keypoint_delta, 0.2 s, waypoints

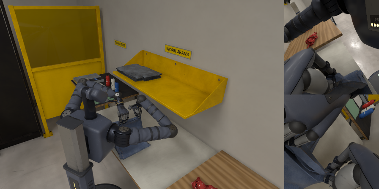R -30 840 1252, 21 98 3, -57 10 81, 3, tips 16 33 124, 21 49 125, 5 52 126, -13 47 122, -28 49 110. L -158 840 1158, -5 96 -29, -56 21 80, 0, tips 13 -36 125, 22 -48 125, 4 -52 127, -13 -49 122, -28 -50 110. Base. Camera 1832, 0 45 89, 100 -1 0

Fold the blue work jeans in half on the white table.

R494502511498501500503500493t503529487i499481492m500490495r500500500l500500500 L492502512502500498502500498t506466484i497516492m500511495r500501499l501500500 B500500500
